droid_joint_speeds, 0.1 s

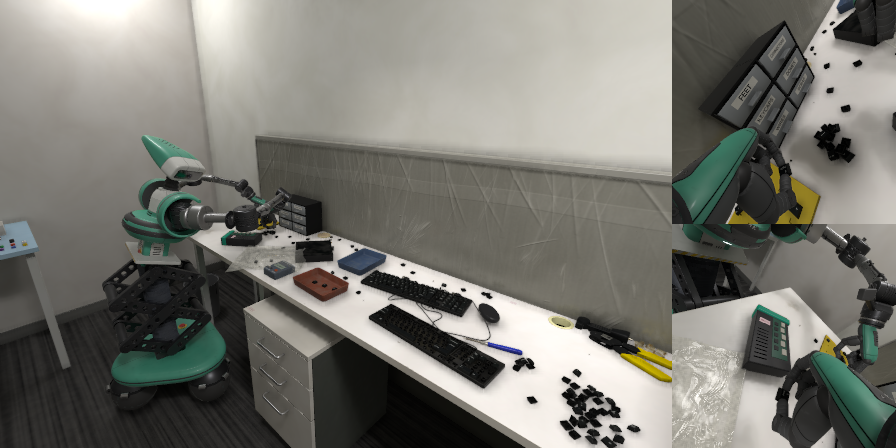R joints 111 57 -89 94 127 -81 -73, 515 -177 88, 1 1 -100, -32 95 0, 3, tips 17 33 107, 19 58 108, 6 44 65, -10 42 57, -22 41 52. L joints 122 42 -104 105 75 -52 40, 599 63 73, 0 0 -100, -87 49 0, 4, tips 18 -33 106, 18 -60 108, 6 -44 64, -10 -42 57, -22 -42 52. Torso joints 109. Base. Camera -251 -1744 702, 58 75 -33, 79 -61 -1

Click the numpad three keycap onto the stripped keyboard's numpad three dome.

[0.01, 0.03, 0.00, 0.04, 0.00, 0.01, 0.01, 1.00, 0.000, 0.000, 0.000, 0.000, 0.000, 0.000, 0.000, 0.000, 0.000, 0.000, 0.000, 0.000, 0.000, 0.000, 0.000, -0.24, 0.04, 0.34, -0.22, 1.17, 0.03, -2.19, 1.00, 0.000, 0.000, 0.000, 0.000, 0.000, 0.000, 0.000, 0.000, 0.000, 0.000, 0.000, 0.000, 0.000, 0.000, 0.000, 0.001, 0.000, 0.000, 0.00]
